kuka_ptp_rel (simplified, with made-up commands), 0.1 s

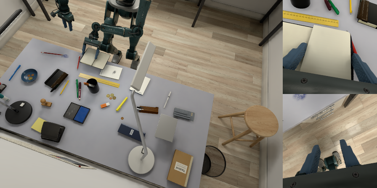R joints 55 63 -56 125 68 -96 -110, 401 -275 128, 18 -6 -98, -26 -97 1, 42. L joints 39 2 -65 89 -11 -82 -116, 536 -53 60, 79 -1 -61, -3 -100 -2, 95. Torso joints 331. Base. Camera 1183 510 1111, -41 -9 -91, -32 95 5

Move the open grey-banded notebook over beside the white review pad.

L: PTP_REL {A1 -0.07, A2 -0.35, A3 -0.46, A4 -1.01, A5 -0.56, A6 0.04, A7 0.24}
L: GRIP(80.1)
